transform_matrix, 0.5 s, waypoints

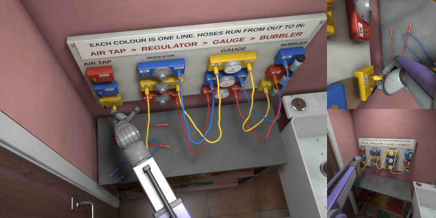R 801 215 233, 83 49 -26, -5 -40 -91, 0, tips 13 41 121, 16 64 122, 7 33 70, -8 29 64, -17 31 56. Base. Camera 327 128 1277, 38 -9 -92, -24 -97 0
matrix: 0.553 -0.053 0.831 0.801 -0.774 -0.403 0.489 0.215 0.309 -0.914 -0.264 0.233; gripper: 0.000; thumb: 0.013 0.041 0.121; index: 0.016 0.064 0.122; middle: 0.007 0.033 0.070; ring: -0.008 0.029 0.064; little: -0.017 0.031 0.056
base: 0.000 0.000 0.000

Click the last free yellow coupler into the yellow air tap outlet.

matrix: 0.553 -0.053 0.831 0.804 -0.774 -0.403 0.489 0.214 0.309 -0.914 -0.264 0.234; thumb: 0.018 0.066 0.108; index: 0.020 0.037 0.113; middle: 0.007 0.032 0.070; ring: -0.008 0.028 0.063; little: -0.017 0.031 0.057
